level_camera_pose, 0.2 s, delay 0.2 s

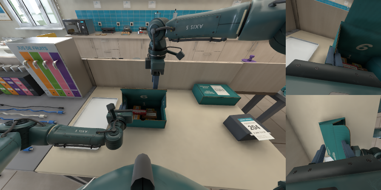R 55 251 383, 0 100 0, -1 0 -100, 52. L -102 383 376, 0 18 98, 100 -3 0, 2. Base. Head 0 40. Camera 501, 0 64 77, 100 0 0
R514563346500600500499500400052 L474596344500518598600497500002 B500500500 E500500

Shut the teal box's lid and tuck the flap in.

R513575344500600501498501400052 L474596344499519598600498501000 E500501
